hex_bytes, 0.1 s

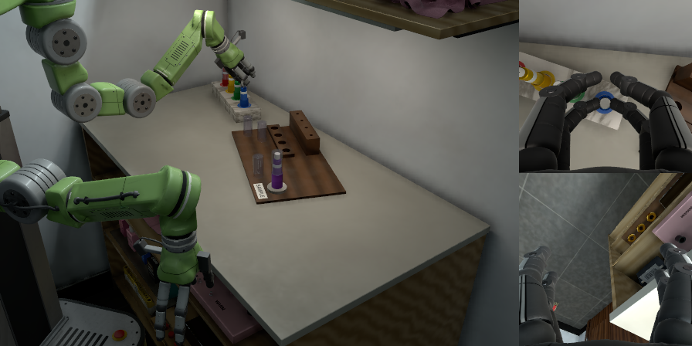R -143 716 724, 0 100 0, 28 0 96, 126, tips 18 -74 147, 18 74 147, -18 74 147, -18 -74 147. L -50 618 1673, 47 80 37, 62 0 -79, 9, tips 18 13 147, 18 -12 147, -18 -13 145, -18 12 145. Base. Camera 1556, 0 51 86, 100 1 0

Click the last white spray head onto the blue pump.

8008008008008008000008008008008008008008008008008008008007EB802825800800800ED6800800800800800800800800800800800800800800800
